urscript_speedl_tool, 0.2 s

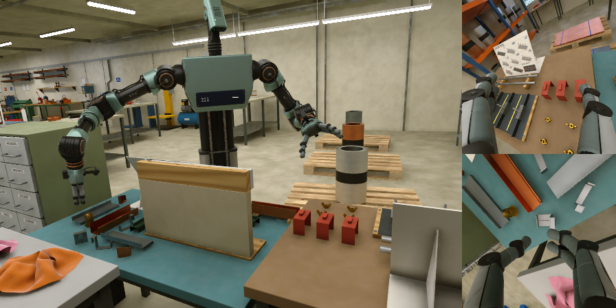R -632 419 1164, -17 96 24, 40 29 -87, 25, tips 0 -21 145, 12 21 147, -12 20 147. L 311 248 1110, 4 39 -92, -84 52 18, 126, tips 0 75 145, 12 -74 147, -12 -74 147. Base. Camera 614, -1 23 97, 100 6 0

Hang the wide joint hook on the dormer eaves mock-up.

speedl(in_tool([-0.006, -0.022, 0.071, -0.05, 0.17, 1.36]), a=5) # right
rq_move(205) # right
set_thumb([0.000, 0.000, 0.000]) # right
set_index([0.000, 0.000, 0.000]) # right
set_middle([0.000, 0.000, 0.000]) # right
speedl(in_tool([0.000, 0.000, 0.000, 0.00, 0.00, 0.00]), a=5) # left
rq_move(0) # left
set_thumb([0.000, 0.000, 0.000]) # left
set_index([0.000, 0.000, 0.000]) # left
set_middle([0.000, 0.000, 0.000]) # left
set_base([0.000, 0.000, 0.00])
